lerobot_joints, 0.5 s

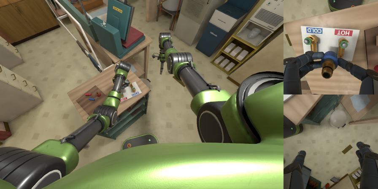R joints 10 57 21 1 -112 2, 689 -328 166, 10 -2 -100, 97 -21 10, 126, tips 0 -75 146, 12 74 147, -12 74 147. L joints -25 29 63 -28 -111 -59, 582 33 111, 2 -11 -99, -21 97 -11, 27, tips 0 22 129, 12 -22 130, -12 -22 130. Torso joints 795. Base. Camera 97 -16 919, 42 -10 -90, -23 -97 0
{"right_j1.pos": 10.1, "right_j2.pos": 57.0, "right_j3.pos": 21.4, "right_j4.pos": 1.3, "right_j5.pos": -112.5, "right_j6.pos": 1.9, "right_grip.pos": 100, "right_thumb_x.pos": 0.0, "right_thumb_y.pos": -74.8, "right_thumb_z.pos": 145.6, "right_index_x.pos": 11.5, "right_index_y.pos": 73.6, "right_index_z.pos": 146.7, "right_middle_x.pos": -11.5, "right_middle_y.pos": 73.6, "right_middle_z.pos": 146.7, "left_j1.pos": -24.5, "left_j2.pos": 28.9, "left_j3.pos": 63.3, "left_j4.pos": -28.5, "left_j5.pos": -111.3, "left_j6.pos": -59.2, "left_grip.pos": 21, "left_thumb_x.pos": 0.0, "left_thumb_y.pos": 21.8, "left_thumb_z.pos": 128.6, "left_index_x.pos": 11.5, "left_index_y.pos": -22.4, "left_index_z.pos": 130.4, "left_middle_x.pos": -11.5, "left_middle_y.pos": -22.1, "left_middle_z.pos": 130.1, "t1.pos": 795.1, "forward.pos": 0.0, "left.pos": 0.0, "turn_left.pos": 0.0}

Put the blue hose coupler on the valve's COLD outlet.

{"right_j1.pos": 10.1, "right_j2.pos": 56.9, "right_j3.pos": 21.6, "right_j4.pos": 1.3, "right_j5.pos": -112.6, "right_j6.pos": 1.9, "right_grip.pos": 100, "right_thumb_x.pos": 0.0, "right_thumb_y.pos": -74.8, "right_thumb_z.pos": 145.6, "right_index_x.pos": 11.5, "right_index_y.pos": 73.6, "right_index_z.pos": 146.8, "right_middle_x.pos": -11.5, "right_middle_y.pos": 73.6, "right_middle_z.pos": 146.8, "left_j1.pos": -32.0, "left_j2.pos": 37.9, "left_j3.pos": 46.2, "left_j4.pos": -22.7, "left_j5.pos": -108.6, "left_j6.pos": -45.1, "left_grip.pos": 10, "left_thumb_x.pos": 0.0, "left_thumb_y.pos": 13.5, "left_thumb_z.pos": 124.9, "left_index_x.pos": 11.5, "left_index_y.pos": -14.4, "left_index_z.pos": 127.4, "left_middle_x.pos": -11.5, "left_middle_y.pos": -15.2, "left_middle_z.pos": 127.3, "t1.pos": 795.1, "forward.pos": 0.1, "left.pos": 0.0, "turn_left.pos": 0.0}
